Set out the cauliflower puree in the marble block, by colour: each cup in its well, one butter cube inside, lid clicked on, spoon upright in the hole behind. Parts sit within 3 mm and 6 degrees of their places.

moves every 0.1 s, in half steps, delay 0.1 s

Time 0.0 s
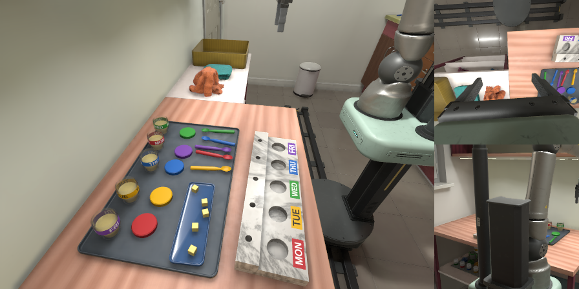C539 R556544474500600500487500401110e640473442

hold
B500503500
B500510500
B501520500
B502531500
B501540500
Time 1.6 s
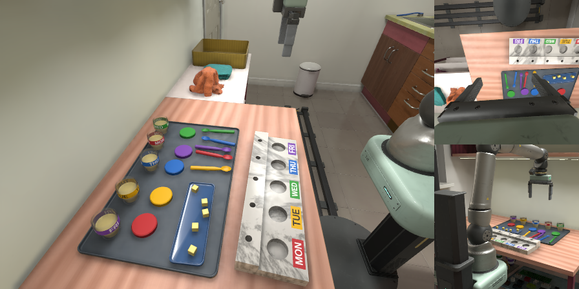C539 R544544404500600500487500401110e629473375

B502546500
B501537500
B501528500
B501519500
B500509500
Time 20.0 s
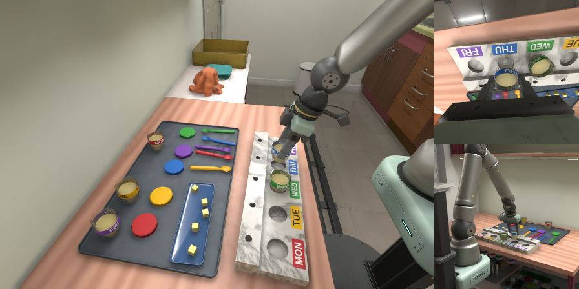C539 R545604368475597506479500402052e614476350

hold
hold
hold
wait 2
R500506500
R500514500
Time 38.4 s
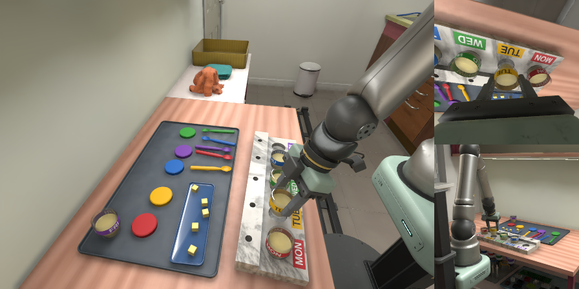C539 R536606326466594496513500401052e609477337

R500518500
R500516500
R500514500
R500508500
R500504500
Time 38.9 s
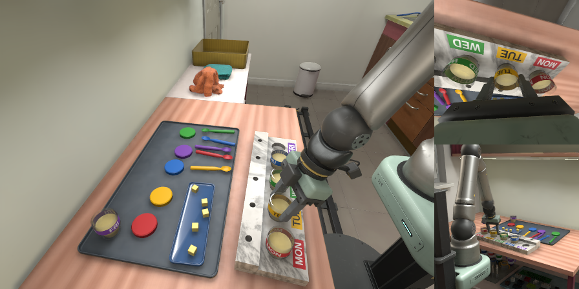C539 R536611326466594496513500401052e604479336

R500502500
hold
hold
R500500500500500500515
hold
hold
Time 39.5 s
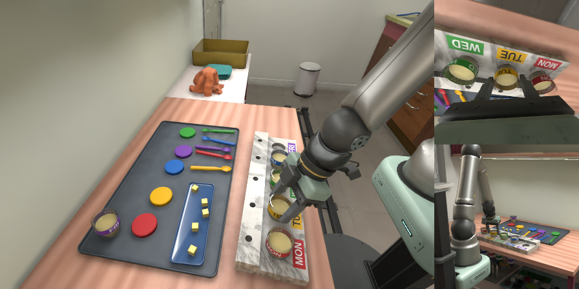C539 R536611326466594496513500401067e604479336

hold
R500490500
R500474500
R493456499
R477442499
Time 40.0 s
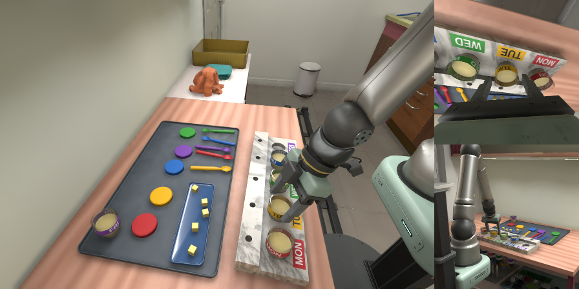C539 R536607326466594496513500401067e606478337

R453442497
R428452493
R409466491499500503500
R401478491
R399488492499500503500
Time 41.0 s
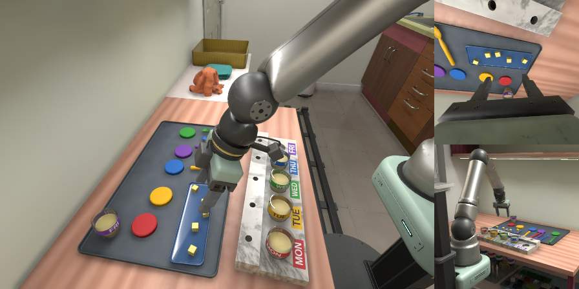C539 R489594322463593495513500401067e587488337

R398508491500500504500
R398510491
R396510491500500504500
R396510491
R403512492499500503500
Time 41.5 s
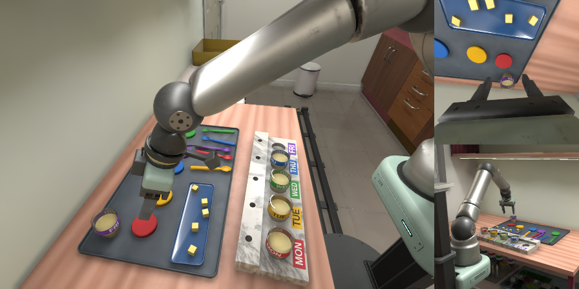C539 R457597319461592495513500401067e564510334

R412518492499500503500
R431520493
R456524494499500503500
R480520497
R493508499
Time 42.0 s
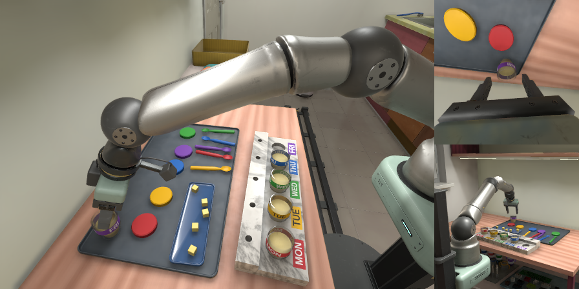C539 R442603317460592495513500401067e553530333

hold
hold
hold
R495512498
R488526499
R484536499
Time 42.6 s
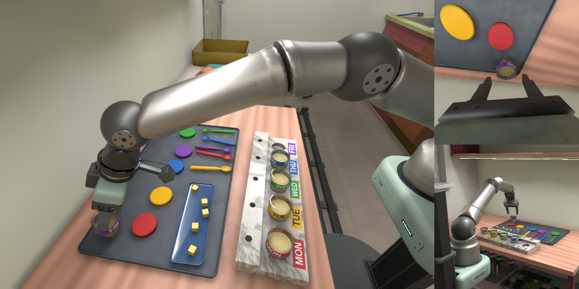C539 R441604317460591495513500401067e552533333

R483534498
R487532498
R490526498
R493516499
R495510498
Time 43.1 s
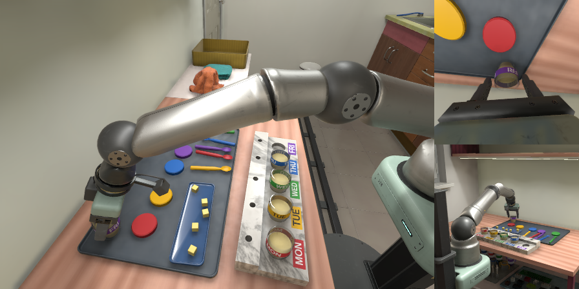C539 R437613317460591495513500401067e549542332

hold
hold
R500500500500500500481
hold
hold
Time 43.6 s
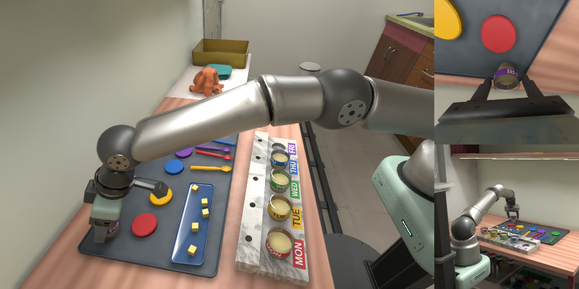C539 R437614317460591495513500401056e548543332

hold
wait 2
R501482502
R507466505
R525456518
R548458531500502500500
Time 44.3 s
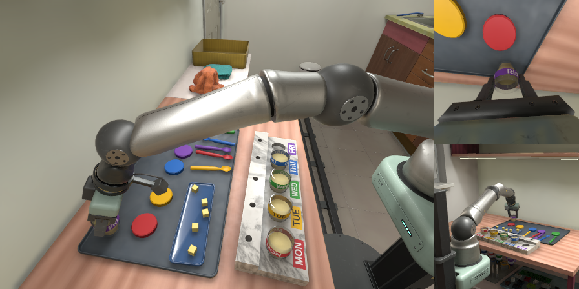C539 R438609318460591495513500401052e551535333

R571464544500506500500
R584476553500510500500
R589486557500512500500
R592492558501512497500
R592494558501514497500
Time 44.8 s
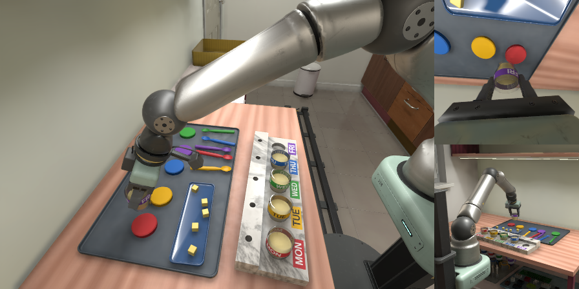C539 R456602330458591497506500400052e563511338

R591494556499514498500
R591494556499514498500
R590494559502514499500
R589494557502514499500
R591492556499514498500
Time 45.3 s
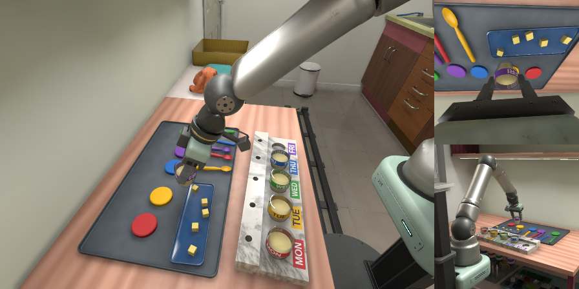C539 R481600346459591503493500400052e579494342

R589492557499512498500
R589494557500512500500
R591494556500514500500
R592492558499514498500
R590492559501514497500
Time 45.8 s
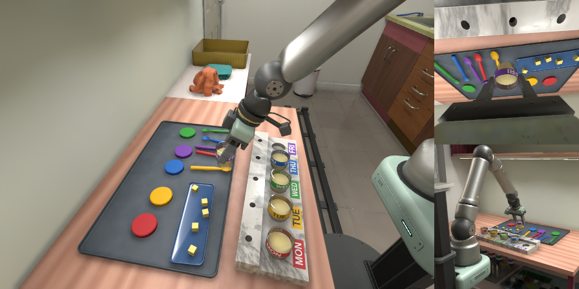C539 R506598361459591508480500402052e596483347

R589494557502514499500
R588494555500514500500
R590494559500514500500
R589498557500512500500
R587506554499510498500
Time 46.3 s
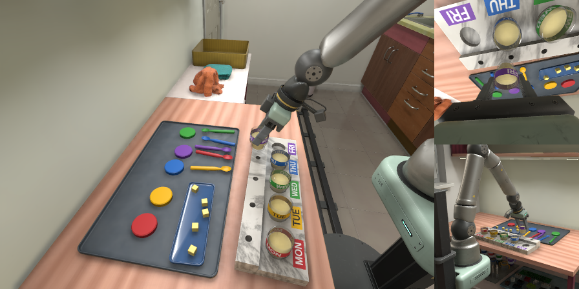C539 R534597379461591514466500406052e615475351

R575516549499508498500
R559526539
R534532523502502499500
R514532509
R503520501500500500500
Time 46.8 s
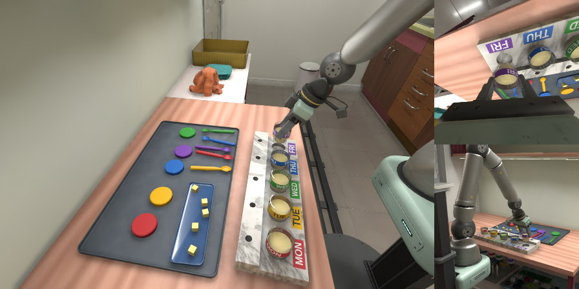C539 R550603389463591516461500408052e618475357

hold
hold
hold
hold
hold
R500508500
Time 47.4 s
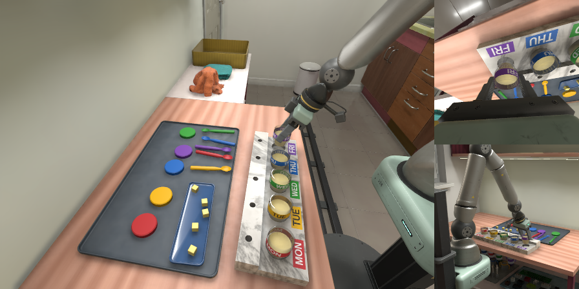C539 R550604389462591515462500408052e617476358

R498514501
R498518501
R500518500
R500518500
R500516500
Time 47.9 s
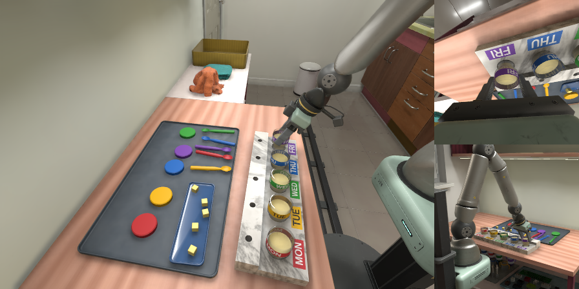C539 R550608389462591516461500408052e614477361

R500510500
R502504499
hold
R500500500
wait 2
R500502500500500500515
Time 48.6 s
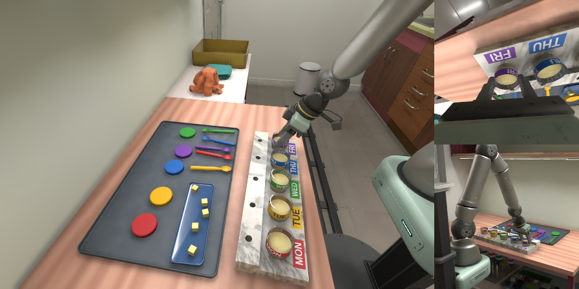C539 R550611389462591515462500408052e612478363

hold
hold
hold
R500488500
R500470500
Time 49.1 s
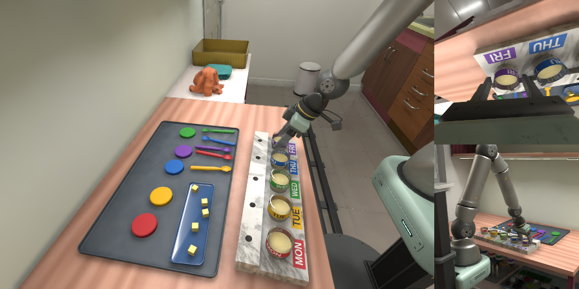C539 R550611389463591515462500408067e612478363

R498450496
R493432495499504498500
R484426482496510497500
R471436466493518495500
R454454452491526491460
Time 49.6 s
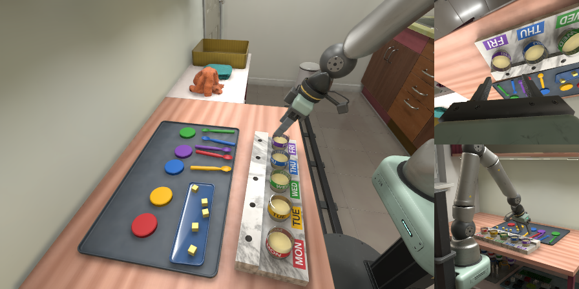C539 R546593385466593515455498411067e623473350

R440472437491530491460
R432488427488534490471
R429500425486534491500
R429510425488534490500
R431516425488534490500
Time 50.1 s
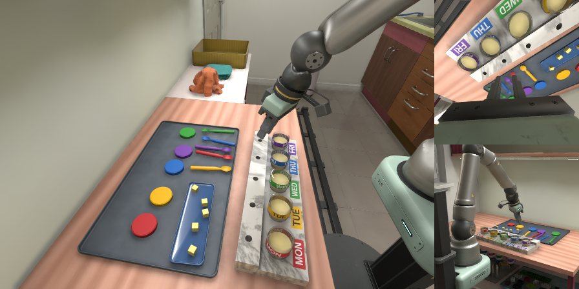C539 R528590366479597514429495429023e609477344

R431520425486534491500
R432524427486534491500
R434526426488534490500
R435528428488534490500
R434532431489532492500
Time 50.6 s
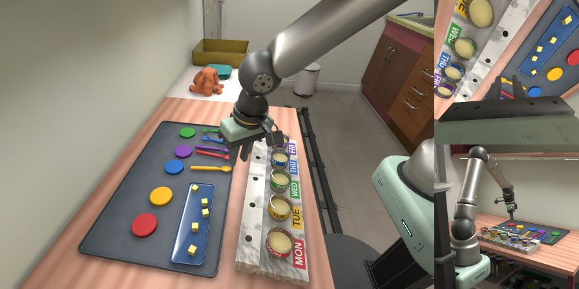C539 R511596347492599509411496454023e592485338

R434536431489532492500
R440544432489528492500
R447552442491522496500
R461552460495512498500
R480544479497504499500
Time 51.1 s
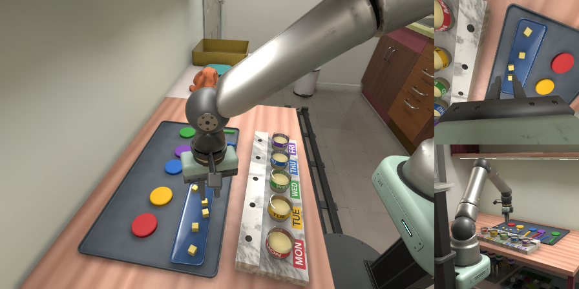C539 R494609329500600501402500479023e571503330

R495528494
R500512500
hold
hold
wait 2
R498514501500502500500
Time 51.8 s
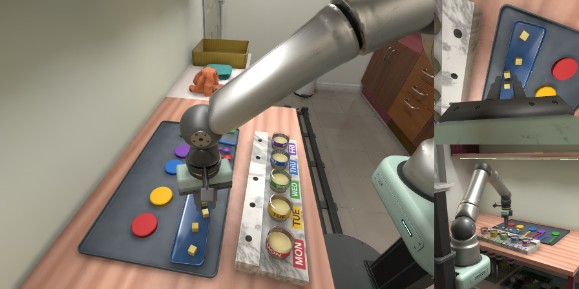C539 R493613328500600500402500479023e569505330

R497526499
R497530499
R500526500
R500518500
R500508500
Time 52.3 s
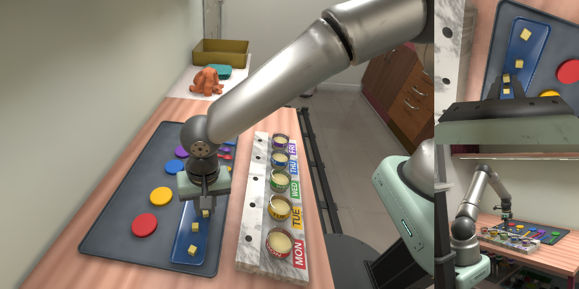C539 R493619328500600500402500480023e567508329

hold
R500500500500500500491
hold
hold
hold
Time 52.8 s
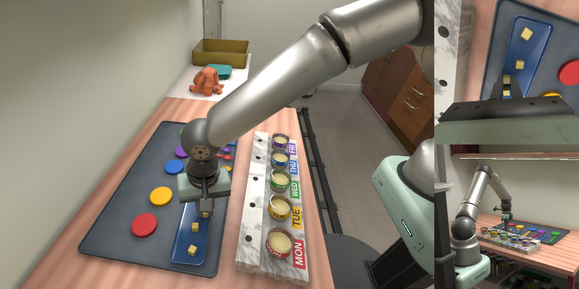C539 R493620328500600500402500480015e566508329

hold
hold
R503482501
R505462502500496500500
R517450507500486500500
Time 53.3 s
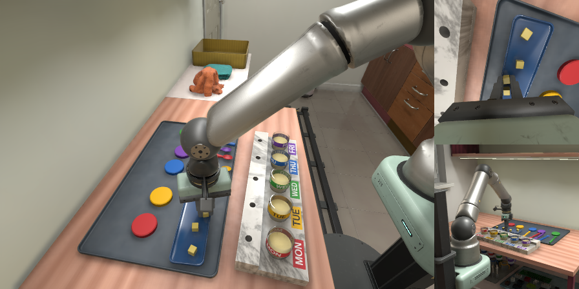C539 R493617328500600500402500480014e568506329

R529450512500476500500
R538454516500470500500
R542462516500466500500
R545470517500464500500
R548474518500464500500
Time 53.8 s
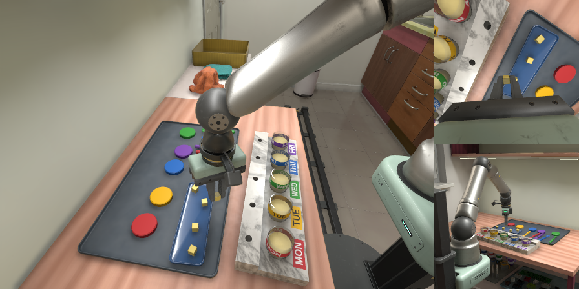C539 R501606331500600500409500458014e576497333

R549476520500464500500
R549478520501464497500
R550480519501466497500
R550482519500466500500
R551484520500464500500
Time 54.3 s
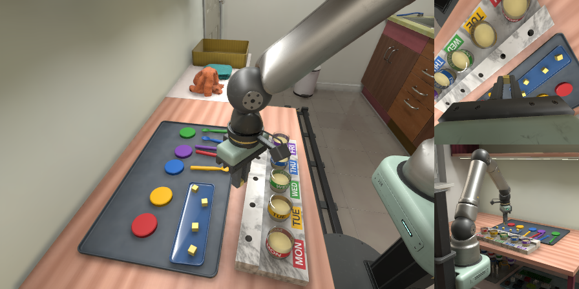C539 R515600337500600500429500430014e588487339

R551486520500464500500
R551486520500464500500
R551488520500464500500
R551492520501466497500
R553496519501468497500
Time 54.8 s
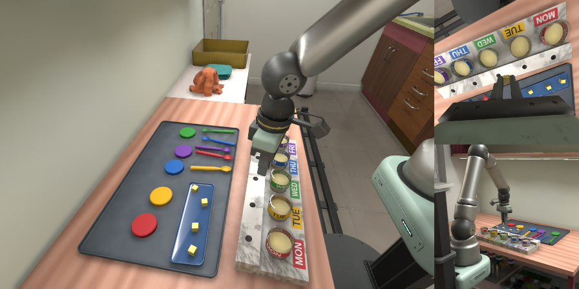C539 R531595343499600500460500408014e603479344

R550506519500474500500
R542516516500480500500
R528526510
R512528505500496500500
R503518501
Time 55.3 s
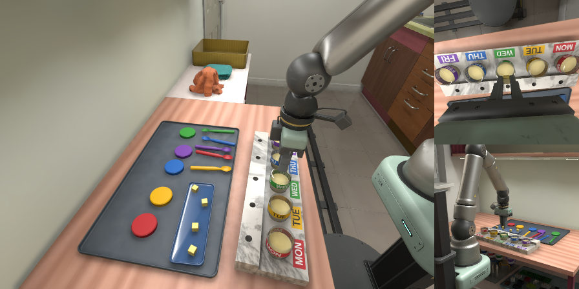C539 R541598347500600500478500403015e607478346

R500506500
hold
hold
R500508500
R499518498
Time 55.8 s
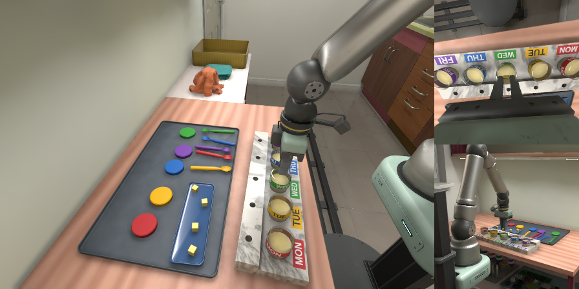C539 R542601347500600500478500402015e606478346

R499524498
R500524500
R501524502
R500522500
R500514500
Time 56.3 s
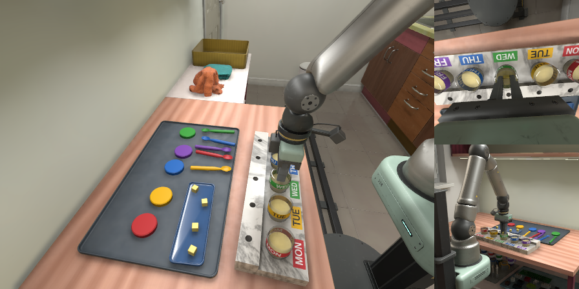C539 R542607347500600500478500402015e601480346

R500508500
hold
hold
hold
R500500500500500500504
hold
